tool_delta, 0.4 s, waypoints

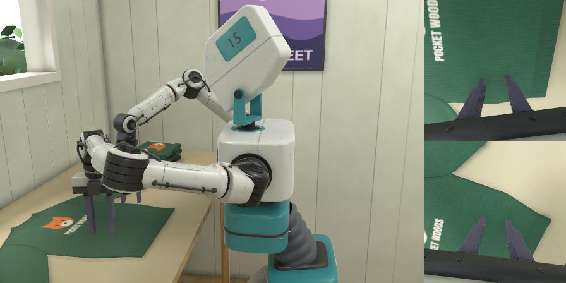R -285 527 1299, 0 100 0, 100 0 -1, 42. L -326 531 1078, 0 100 -1, 100 0 -1, 42. Base. Camera 1379, -1 25 97, 100 2 0

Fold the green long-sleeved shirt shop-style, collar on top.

R495493531501500520494 L498494528500501521494 B500500500
